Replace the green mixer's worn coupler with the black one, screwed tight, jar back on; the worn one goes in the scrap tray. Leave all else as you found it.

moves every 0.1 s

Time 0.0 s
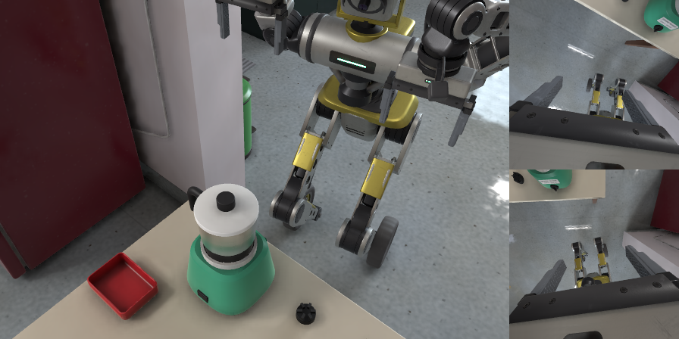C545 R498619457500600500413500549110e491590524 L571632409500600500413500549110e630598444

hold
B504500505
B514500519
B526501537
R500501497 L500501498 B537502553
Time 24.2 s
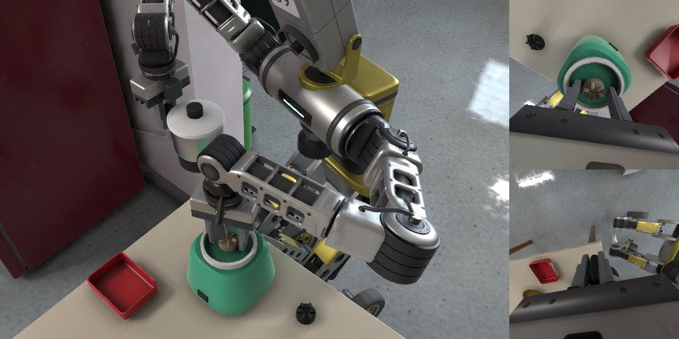C545 R453660445500600500564500577016e453602517 L488679382500600500408500539048e551633349

L500500500500557500500
L500500500500557500500e498508498
L500500500500557500500
L500500500500553500460e498505499
L500500500500534500460
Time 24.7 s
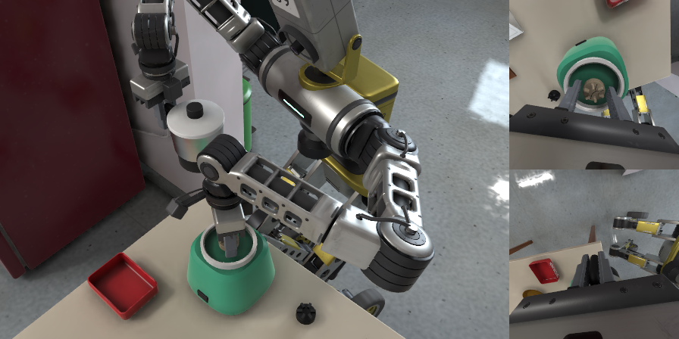C545 R453660445500600500564500577016e453602517 L488679382500600500485500599037e550637348

L501500500500513500463
hold
L501500500500496500500
L500500500500477500500
L500500500500455500500
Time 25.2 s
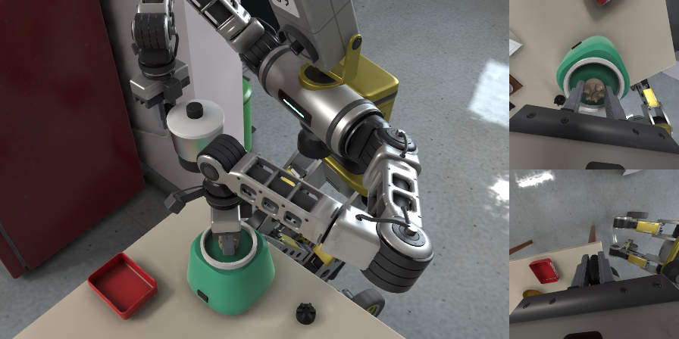C545 R453660445500600500564500577016e453602517 L488679382500600500484500599036e550637348

L501500500500444500500e503492502
L501500500500443500500
L500499500500443499500
L500499501500443499500e503491502
L500499501500443500500
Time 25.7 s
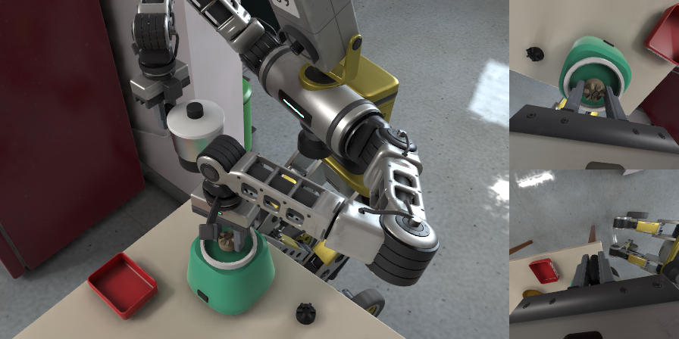C545 R453660445500600500564500577016e453602517 L488679382500600500407500537036e551633349

L500499501500443500500
L500499501500443500500e502490503
L500499501500443499500
L499499501500443499500
L499499501500443499500e501491504
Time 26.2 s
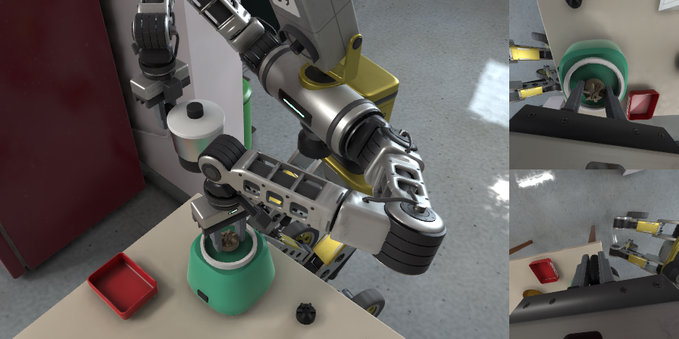C545 R453660445500600500564500577016e453602517 L488679382500600500422500438036e553629350

L499499501500443500500
L499499501500442500500
L499499500500442500500e501489505
L498499500500443500500
L498499500500443500500
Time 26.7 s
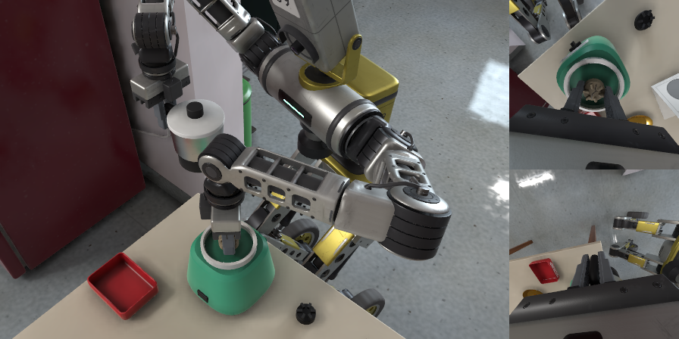C545 R453660445500600500564500577016e453602517 L488679382500600500515500401036e554624353

L498499500500443500500e501489506
L498499500500443500500
L499499499500443500500
L499499499500443500500e501488507
L499499499499442500500
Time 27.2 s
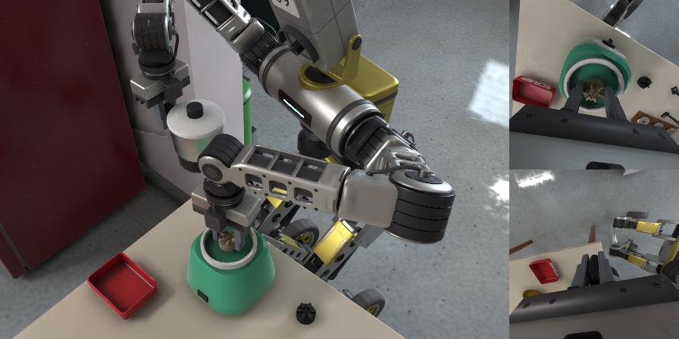C545 R453660445500600500564500577016e453602517 L488679382500600501593500463036e555619356

L499499499499442500500
L499499499499443500500
L499499499499443499500e501485511
L500499499500447499500
L500499499500466499500
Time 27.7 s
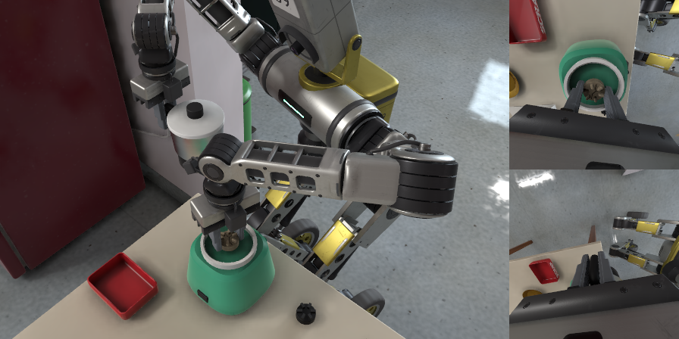C545 R453660445500600500564500577016e453602517 L488679382500600500580500560036e556612360

L500499499500487499500
hold
hold
L500499499500500500512
hold
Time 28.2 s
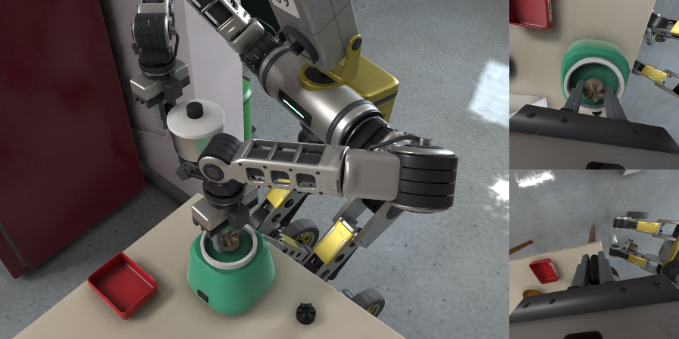C545 R453660445500600500564500577016e453602517 L488679382500600500572500570047e556611361

hold
hold
L500500501500504499500
L500500500500524499500
L500500500500545500500
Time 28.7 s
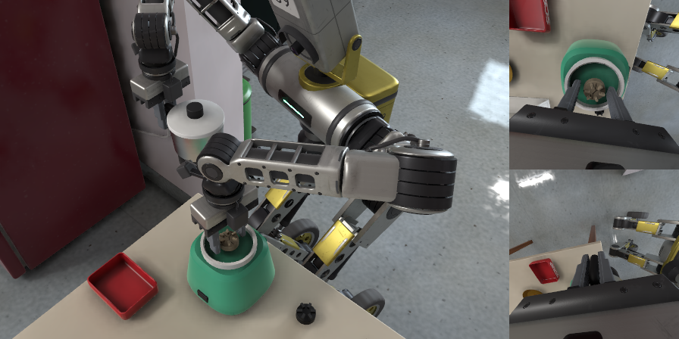C545 R453660445500600500564500577016e453602517 L488679382501600500581499559048e555612360

L501501500500555501500e500511491
L501500500500557501500
L500500500500557500500
L500500500500557500500
L500500500500557500500e498511494
